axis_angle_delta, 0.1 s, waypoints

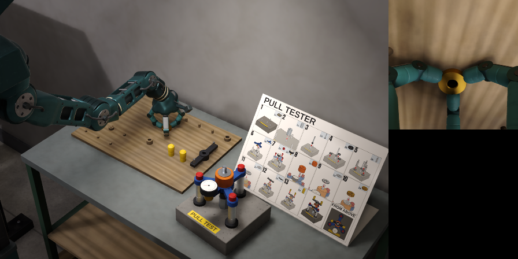R 677 24 9, 0 0 -100, -94 34 0, 30, tips 0 -24 135, 20 11 135, -20 11 135. Base. Camera -565 -1063 1271, 63 49 -61, 61 -80 -1

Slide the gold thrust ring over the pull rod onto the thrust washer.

position: 0.0 0.0 0.6; rotation: 0.68 -0.70 -0.24 0.3; gripper: 1.6; thumb: 0.0 0.7 -0.4; index: -1.0 -0.6 -0.6; middle: 1.0 -0.6 -0.7
base: -0.1 0.0 0.0
